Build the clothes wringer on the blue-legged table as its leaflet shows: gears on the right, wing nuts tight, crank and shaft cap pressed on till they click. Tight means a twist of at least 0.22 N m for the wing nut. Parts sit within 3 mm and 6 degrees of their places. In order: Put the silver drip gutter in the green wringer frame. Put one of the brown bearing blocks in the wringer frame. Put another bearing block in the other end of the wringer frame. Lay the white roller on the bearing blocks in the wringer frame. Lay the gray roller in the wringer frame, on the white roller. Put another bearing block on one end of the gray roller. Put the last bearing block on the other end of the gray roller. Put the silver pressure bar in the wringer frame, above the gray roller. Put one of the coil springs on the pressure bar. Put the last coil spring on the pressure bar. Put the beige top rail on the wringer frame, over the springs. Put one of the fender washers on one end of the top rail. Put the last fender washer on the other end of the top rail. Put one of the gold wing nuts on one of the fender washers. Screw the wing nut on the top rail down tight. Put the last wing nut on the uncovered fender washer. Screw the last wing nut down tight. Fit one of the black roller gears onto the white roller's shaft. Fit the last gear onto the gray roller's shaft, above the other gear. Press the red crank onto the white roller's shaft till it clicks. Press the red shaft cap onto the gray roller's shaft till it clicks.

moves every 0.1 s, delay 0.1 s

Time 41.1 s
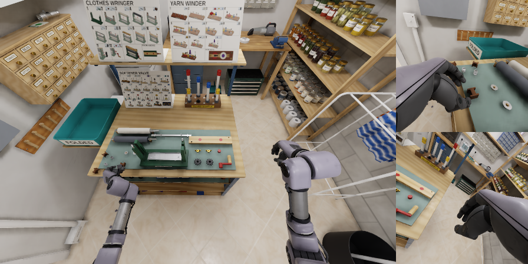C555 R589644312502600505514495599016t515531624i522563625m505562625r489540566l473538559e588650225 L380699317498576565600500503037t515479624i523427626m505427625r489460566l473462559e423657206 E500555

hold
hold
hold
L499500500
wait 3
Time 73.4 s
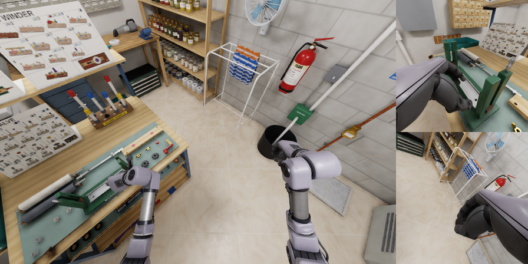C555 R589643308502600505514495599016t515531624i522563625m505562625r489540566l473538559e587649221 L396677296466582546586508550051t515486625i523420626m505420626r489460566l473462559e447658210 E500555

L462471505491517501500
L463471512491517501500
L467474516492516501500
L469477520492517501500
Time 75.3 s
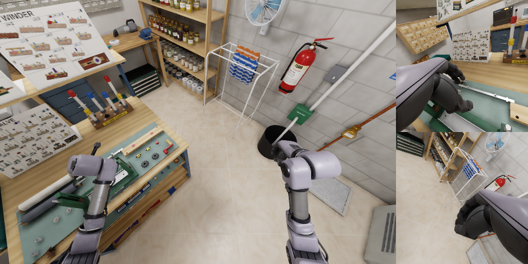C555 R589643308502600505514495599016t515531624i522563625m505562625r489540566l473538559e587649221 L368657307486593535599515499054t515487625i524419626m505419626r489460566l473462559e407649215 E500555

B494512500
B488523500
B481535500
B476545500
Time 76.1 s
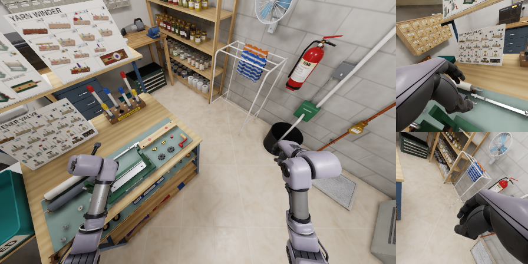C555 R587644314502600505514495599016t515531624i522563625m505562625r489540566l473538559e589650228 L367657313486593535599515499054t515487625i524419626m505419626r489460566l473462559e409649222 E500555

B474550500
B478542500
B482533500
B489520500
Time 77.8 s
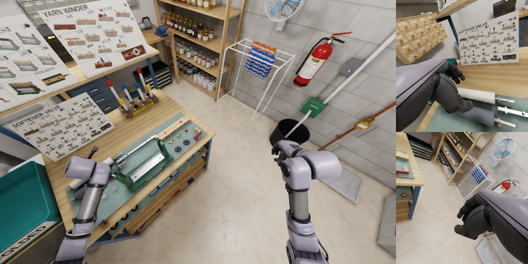C555 R589641314502600505514495599016t515531624i522563625m505562625r489540566l473538559e587647227 L361662315491596528597514481054t515487625i524419626m505419626r489460566l473462559e398642218 E500555

L475525501491517500500
L476524501492516500500
L475524500492516500500
L475524500492516500500
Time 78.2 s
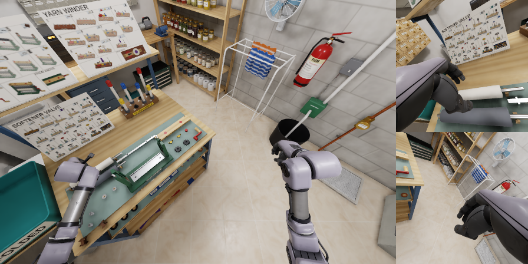C555 R589641314502600505514495599016t515531624i522563625m505562625r489540566l473538559e587647227 L352672315497599517590510457054t515487625i524419626m505419626r489460566l473462559e390637215 E500555

L476524501492516500500
L476525501492516500500
L479521501493514500500
L484516500494511500500
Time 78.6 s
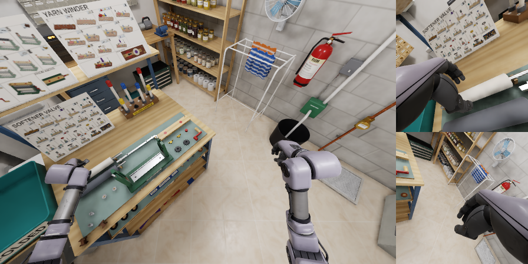C555 R589641314502600505514495599016t515531624i522563625m505562625r489540566l473538559e587647227 L342683315500600505577503436054t515487625i524419626m505419626r489460566l473462559e387634218 E500555

L491509500497506501500
hold
L500501500500500500500
hold
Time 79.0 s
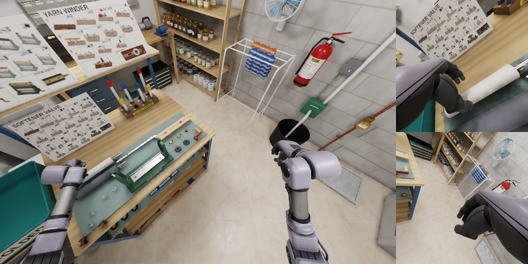C555 R589641314502600505514495599016t515531624i522563625m505562625r489540566l473538559e587647227 L337687315499600500570500429054t515487625i524419626m505419626r489460566l473462559e387633222 E500555

hold
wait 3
L501500500
hold
hold
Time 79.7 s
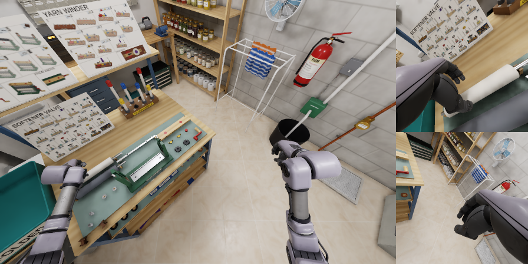C555 R589641314502600505514495599016t515531624i522563625m505562625r489540566l473538559e587647227 L337687315500600500570500429054t515487625i524419626m505419626r489460566l473462559e387633222 E500555

hold
L503510505
L505520509
L507526510500501500500
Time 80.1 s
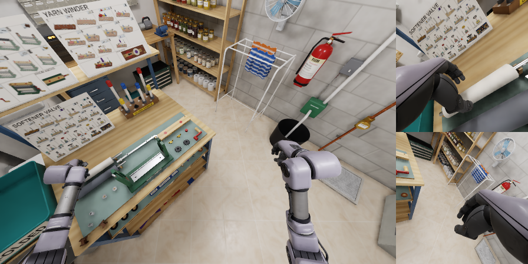C555 R589641314502600505515495599016t515531624i522563625m505562625r489540566l473538559e587647227 L338690316500600500570500429054t515487625i524419626m505419626r489460566l473462559e389634223 E500555

L505525508
L503524504
L501520502
L500512500
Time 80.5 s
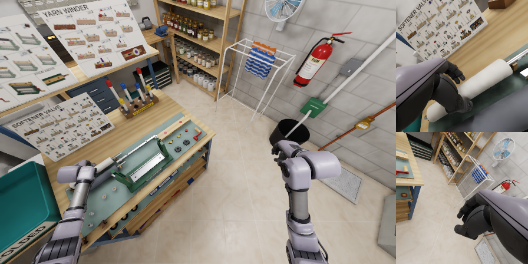C555 R589641314502600505515495599016t515531624i522563625m505562625r489540566l473538559e587647227 L340700319500600500569500428054t515487625i524419626m505419626r489460566l473462559e395637230 E500555

hold
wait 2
Lt500496500i500502500m500502500
Lt500493500i500505500m500506500
hold
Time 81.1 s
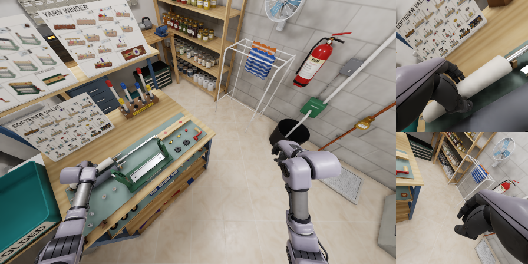C555 R589641314502600505514495599016t515531624i522563625m505562625r489540566l473538559e587647227 L340702319500600500569500428053t515487625i524419626m505419626r489460566l473462559e396637231 E500555

Lt500495500i500505500m500506500
Lt500496500i499506500m500501500
Lt500496500i500503500
Lt500492498i500504499m500506498
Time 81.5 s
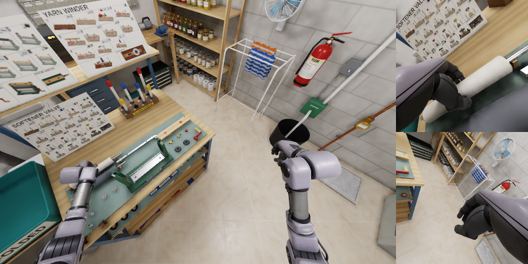C555 R589641314502600505514495599016t515531624i522563625m505562625r489540566l473538559e587647227 L340702319500600500569500428041t515480625i523425626m505424626r489460566l473462559e396637231 E500555

Lt502476493i499512497m500514495r500500498l500500498
Lt504462486i498521495m500521493r500500497
L500500500t504460484i498523494m500522492r500500497l500500498
L500498500t505459483i498524494m500523492r500500497l500500498
L500486500r500500497l500500498
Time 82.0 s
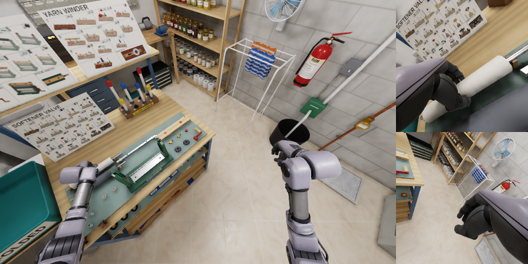C555 R589641314502600505514495599016t515531624i522563625m505562625r489540566l473538559e587647227 L340702319500600500569500428037t515477624i523426625m505426625r489460563l473462557e396637231 E500555

L503472501r500500497l500500498
L514460505r500500497l500500498
L528457507
L541460508i498523493r500499498l500499498
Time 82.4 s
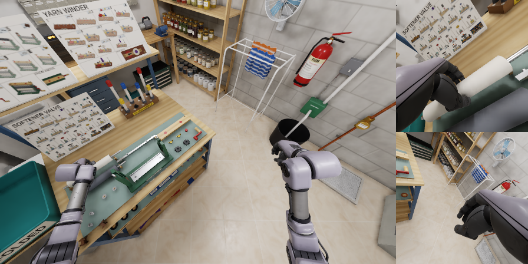C555 R589641314502600505514495599016t515531624i522563625m505562625r489540566l473538559e587647227 L344692319500600500570500428037t515478624i523426626m505426626r489460559l473462554e394637227 E500555

L546465507
L548467507
L548467507501500499500r500499499l500499498
L547467507
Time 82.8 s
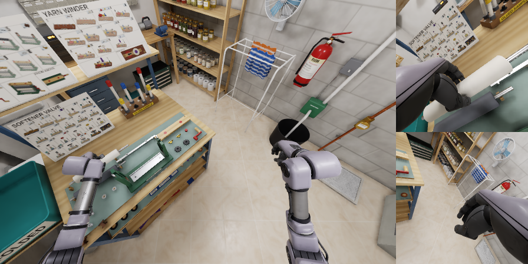C555 R590641314502600505514495599016t515531624i522563625m505562625r489540566l473538559e587647227 L363678322500600500570500428037t515478624i523426625m505426626r488459557l473461553e397640224 E500555

L549465508
L548466508r500499499
L548465508
L547467507
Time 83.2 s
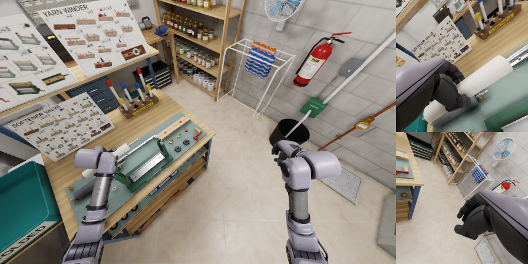C555 R590641314503600505515495599016t515531624i522563625m505562625r489540566l473538559e587647227 L383665324500600501570501428037t515478624i523426625m505426626r488458556l472460551e408645228 E500555

L549466507500500499500
L551469506
L551472505
L554475503499500500500
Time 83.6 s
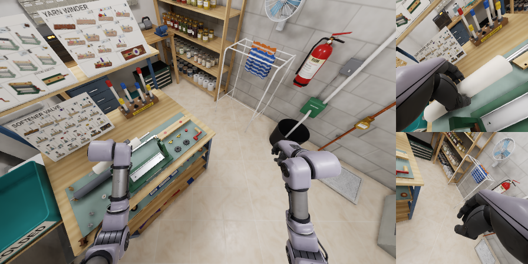C555 R589641314503600505515495599016t515531624i522563625m505562625r489540566l473538559e587647227 L403653326501600501570500428037t515478624i523426625m505426626r488457556l472460551e427648238 E500555

L551481502499500501500
L538498502
L524515502
L510525500
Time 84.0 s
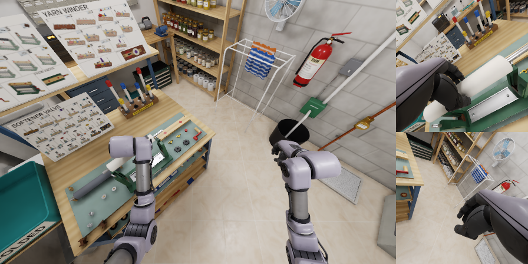C555 R590641314503600505515495599016t515531624i522563625m505562625r489540566l473538559e587647227 L421650326500600500570500428037t515478624i523426625m505426626r488457556l472460551e450647243 E500555

L503523500
L500514500
L499504501
hold
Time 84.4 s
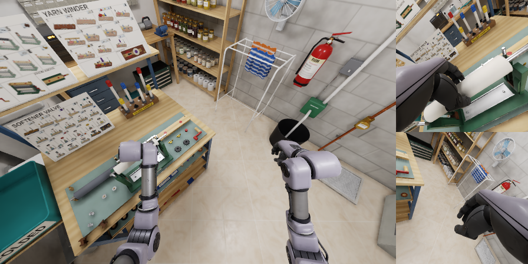C555 R589641314502600505514495599016t515531624i522563625m505562625r489540566l473538559e587647227 L423658326500600500570500428037t515478624i523426625m505426626r488457556l472460551e453649239 E500555

hold
hold
hold
L500497501499500501500
L499497501
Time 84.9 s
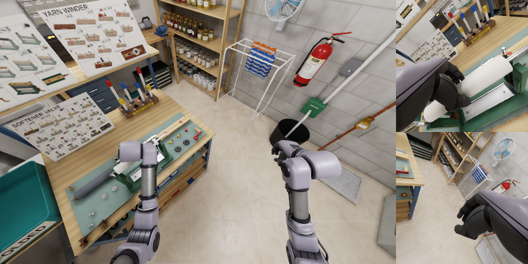C555 R589641314502600505514495599016t515531624i522563625m505562625r489540566l473538559e587647227 L423658326500600500570500428037t515478624i523426625m505426626r488457556l472460551e453649239 E500555

L499497501500500500500
hold
L500498500
hold
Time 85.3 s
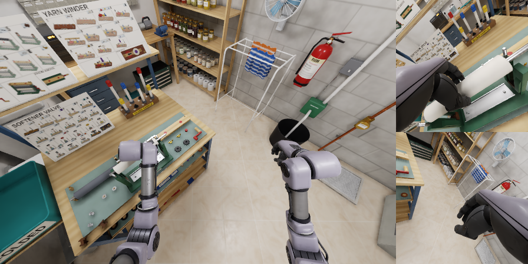C555 R589641314502600505514495599016t515531624i522563625m505562625r489540566l473538559e587647227 L423658326500600500570500428037t515478624i523426625m505426626r488457556l472460551e453649239 E500555

L501498500499500501500t507458482l500499500
L501498500498500502500
L501497500498500502500
hold
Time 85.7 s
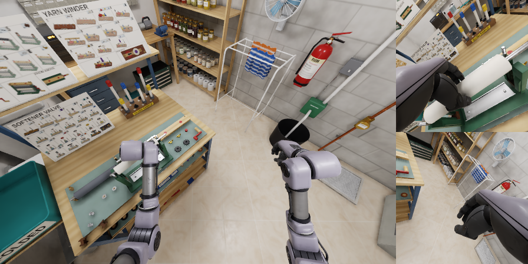C555 R589641314502600505514495599016t515531624i522563625m505562625r489540566l473538559e587647227 L423658326498600498570500428037t516478624i523426625m505426626r488457556l472459551e453648239 E500555

hold
hold
L499499501500502500500
L498499501500504500500
hold
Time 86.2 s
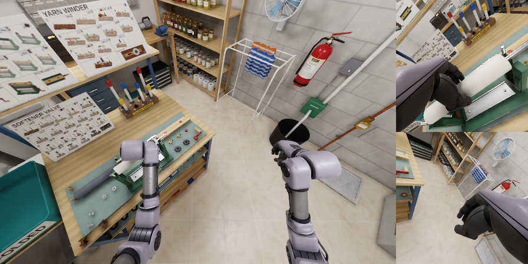C555 R589641314502600505514495599016t515531624i522563625m505562625r489540566l473538559e587647227 L423658326498600497569500428037t517478625i523426625m505427626r488457556l472459551e454648240 E500555

Lt504458482
hold
hold
hold
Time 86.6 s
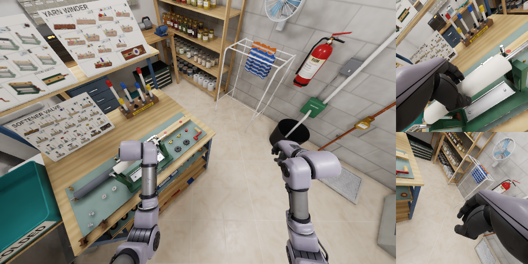C555 R589641314502600505514495599016t515531624i522563625m505562625r489540566l473538559e587647227 L423658326498600497567500426037t516478624i523426625m505426626r488457556l472459551e453648239 E500555

L500499501
L500503501
L500507500
L500512500
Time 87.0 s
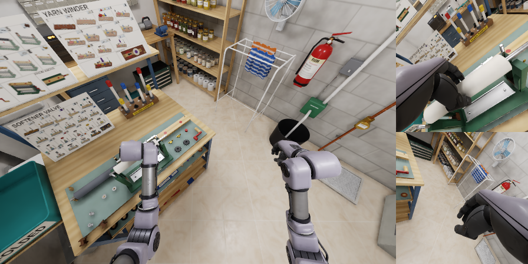C555 R589641314502600505514495599016t515531624i522563625m505562625r489540566l473538559e587647227 L423659326498600497567500426037t516478624i523426625m505426626r488457556l472459551e453649239 E500555

L500516501
L500523501
L499528500
L499531500
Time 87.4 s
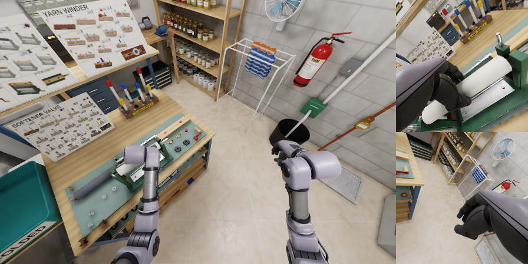C555 R589641314502600505514495599016t515531624i522563625m505562625r489540566l473538559e587647227 L423668326498600497567499426037t516478624i523426625m505426626r488457556l472459551e452650236 E500555

L500530500
L500531500
L499530500
L499524500
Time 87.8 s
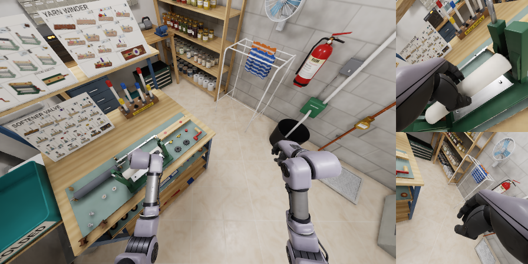C555 R589641314502600505514495599016t515531624i522563625m505562625r489540566l473538559e587647227 L423682326498600497567499426037t516478625i523426625m505426626r488457556l472459551e452652231 E500555

L499515500t503458482
L499506500
hold
hold
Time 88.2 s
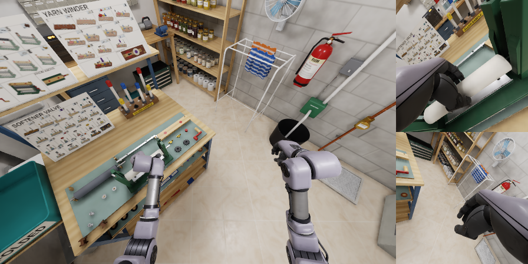C555 R589641314502600505514495599016t515531624i522563625m505562625r489540566l473538559e587647227 L423688326498600498567500426037t516478624i523426625m505426626r488457556l472459551e451653229 E500555

L499500500t501477494i499511498m500511497
Lt501500500i500501500m500501500
Lt500501500i500499500m500499500
L500500500
Lt500499500i500499500m500499500
Lt500500499i500499500m500499500
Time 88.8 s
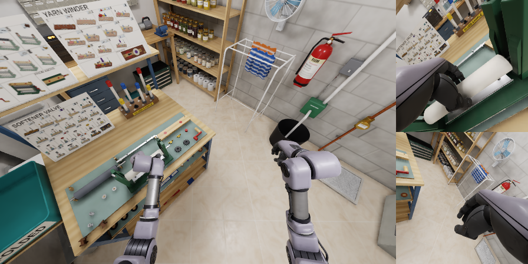C555 R589641314502600505514495599016t515531624i522563625m505562625r489540566l473538559e587647227 L423688326498600498567500426042t516481625i523424626m505425626r488457556l472459551e451653229 E500555

Lt500503500i500495500m500495500
Lt499509500i501492500m500493500r500502505l500502504
Lt499507500i501494500r500501505l500501504
Lt499503500i500498500m500499500r500501505l500501504
